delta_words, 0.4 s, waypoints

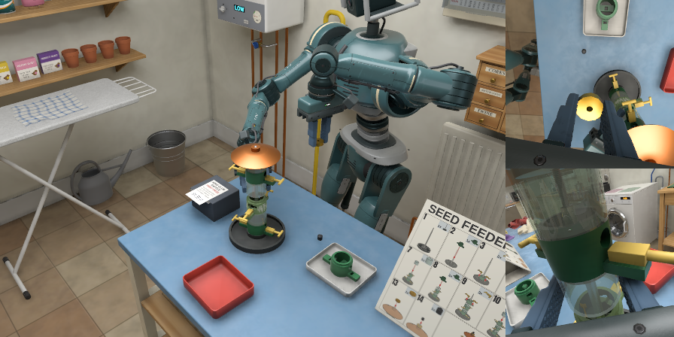R -4 718 1016, 11 17 -98, -99 0 -11, 57. L 158 559 996, 0 100 0, -85 0 -52, 27. Base. Camera 1788, -1 54 84, 100 2 0

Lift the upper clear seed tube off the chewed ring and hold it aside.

R right 1 up 77 away 1 tipaway 0 close 8 L right 85 down 72 near 10 cw 30 close 9
